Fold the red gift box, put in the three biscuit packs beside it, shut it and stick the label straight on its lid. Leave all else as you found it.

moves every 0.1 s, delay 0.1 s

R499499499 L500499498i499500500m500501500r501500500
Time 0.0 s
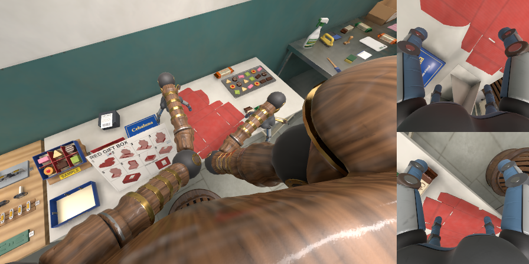C562 R591707371500600500410500457195t500390679i609500679m500609679r391500679e518663301 L458696390500600500590500543195t500610679i610500679m500390679r390500679e487632289 E475562

R496494506t500506500i494500500m500494500r506500500 L503492498t500494500i494500500m500506500r506500500
R491485517t500512500i489500500m500489500r511500500 L509480498t500488500i488500500m500512500r512500500
R488481523t500511500i489500500m500489500r511500500e496491523 L512474499t500489500i488500500m500512500r512500500
R488482523t500509500i489500500m500489500r511500500e493489524 L512475499t500491500i489500500m500511500r511500500
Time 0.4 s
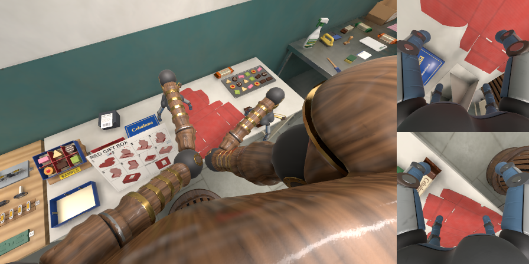C562 R588703376500600500410500457182t500399679i601500679m500601679r399500679e518662304 L461690390500600500590500543182t500601679i601500679m500399679r399500679e488631289 E475562

R491487516t500506500i489500500m500489500r511500500e495492517 L508482498t500494500i489500500m500511500r511500500
R496493506t500505500i489500500m500489500r511500500 Lt500495500i489500500m500511500r511500500
Rt500505500i489500500m500489500r511500500 L500498498t500495500i489500500m500511500r511500500
R499499498t500507500i489500500m500489500r511500500 Lt500493500i489500500m500511500r511500500
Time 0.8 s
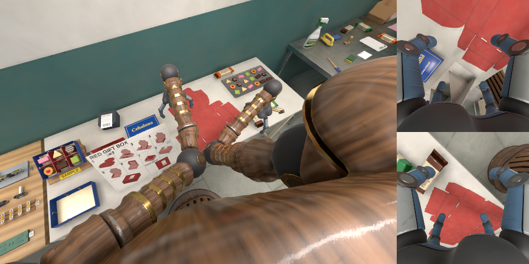C562 R585699382500600499410500457161t500408679i588500679m500588679r412500679e516659310 L464685390500600500590500543160t500592679i587500679m500413679r413500679e491629289 E475562

Rt500508500i489500500m500489500r511500500 Lt500492500i489500500m500511500r511500500
Rt500508500i489500500m500489500r511500500 Lt500491500i489500500m500511500r511500500
Rt500508500i489500500m500489500r511500500 L499499498t500491500i488500500m500512500r512500500
R499499497t500509500i489500500m500489500r511500500 Lt500491500i488500500m500512500r512500500
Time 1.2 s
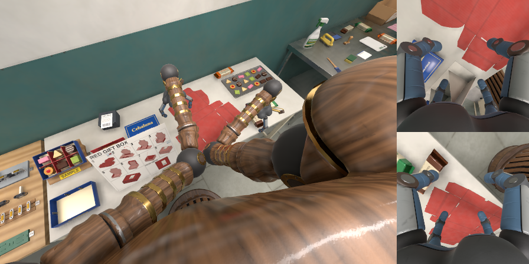C562 R585699382500600500410500457138t500417679i575500679m500575679r425500679e516659310 L464685390500600500590500543137t500583679i574500679m500426679r426500679e491628290 E475562

Rt500509500i488500500m500488500r512500500 L499499497t500491500i488500500m500512500r512500500
Rt500509500i488500500m500488500r512500500 Lt500491500i488500500m500512500r512500500
Rt500509500i488500500m500488500r512500500 Lt500490500i488500500m500512500r512500500
Rt500511500i487500500m500487500r513500500 Lt500488500i488500500m500512500r512500500
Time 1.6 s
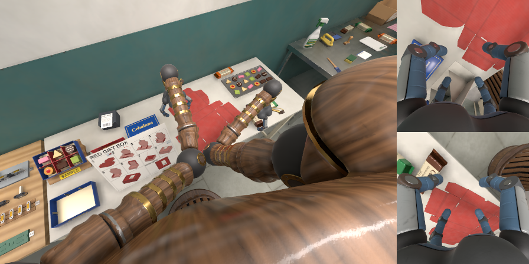C562 R585699382500600500410500457113t500428679i561500679m500561679r439500679e516659310 L464684389500600500590500543111t500571679i560500679m500440679r440500679e491629289 E475562

Rt500512500i487500500m500487500r513500500 Lt500488500i487500500m500513500r513500500
Rt500512500i489500500m500489500r511500500 Lt500488500i494500500m500506500r506500500 B500499500
Rt500513500i494500500m500494500r506500500 Lt500487500i494500500m500506500r506500500 B499495501
Rt500513500i497500500m500496500r504500500 Lt500487500 B497488501
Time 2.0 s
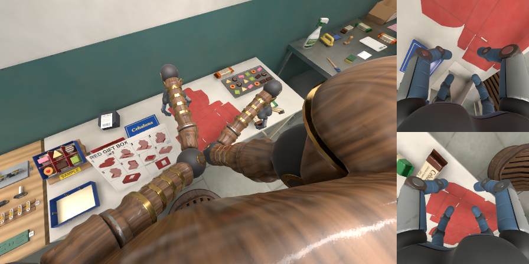C562 R585699382500600500410500457085t500443679i547500679m500547679r453500679e516659310 L464684389500600500590500543085t500556679i548500679m500452679r452500679e491629289 E475562

Rt500503499i494500498m500494498r506500498 Lt500497499i492500498m500508498r508500498 B495482502
R502500499t500509496i484500494m500484494r516500494 Lt500491496i482500494m500518494r518500494 B494476502
Rt500502500i499500500m500499500r501500500 Lt500497499i497500499m500503499r503500499 B493471503
Rt500508498i494500498m500494498r506500498 Lt500490498i493500498m500507498r507500498 B492466503
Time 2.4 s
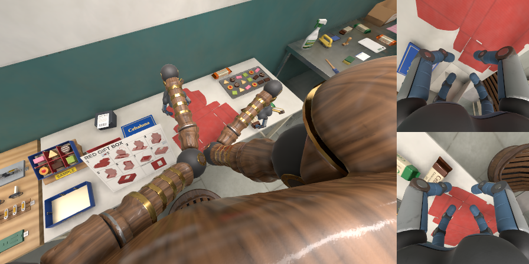C562 R586699382500600500410500457063t500454677i537500676m500537676r463500676e515659310 L465684390500600500590500543061t500545677i536500676m500464676r464500676e490629289 E475562

Rt500511497i490500496m500490496r510500496 Lt500501502i510500503m500490503r490500503 B491461504
Rt500500501i506500502m500506502r494500502 B491457504
Rm500510503r490500503 B490454505
B489451505
